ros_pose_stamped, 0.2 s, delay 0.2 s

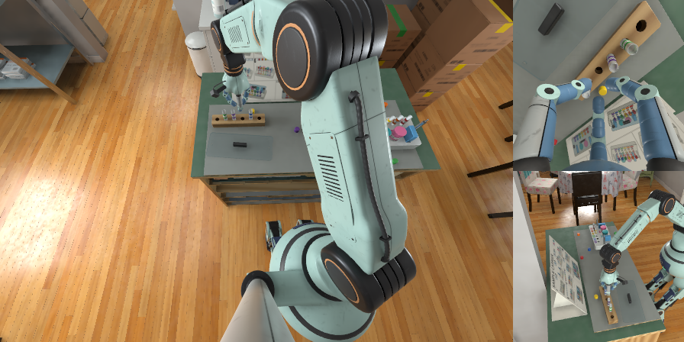R 527 255 952, 0 -1 -100, 98 19 0, 23, tips 0 -19 146, 17 10 147, -17 10 147. Base. Camera 29 208 1493, 36 -2 -93, -4 -100 0
pose: {position: {x: 0.5274, y: 0.2555, z: 0.9522}, orientation: {x: 0.638, y: 0.770, z: -0.004, w: 0.002}}
gripper: {position: 0.0232}
thumb: {thumb_x: 0.0000, thumb_y: -0.0193, thumb_z: 0.1464}
index: {index_x: 0.0168, index_y: 0.0097, index_z: 0.1466}
middle: {middle_x: -0.0174, middle_y: 0.0101, middle_z: 0.1469}
base: {forward: 0.0000, left: 0.0000, turn_left: 0.000}

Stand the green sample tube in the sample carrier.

pose: {position: {x: 0.5334, y: 0.3209, z: 0.9400}, orientation: {x: 0.638, y: 0.770, z: 0.000, w: 0.001}}
thumb: {thumb_x: 0.0000, thumb_y: -0.0186, thumb_z: 0.1463}
index: {index_x: 0.0168, index_y: 0.0096, index_z: 0.1466}
middle: {middle_x: -0.0172, middle_y: 0.0099, middle_z: 0.1468}
base: {forward: 0.0001, left: 0.0000, turn_left: 0.000}
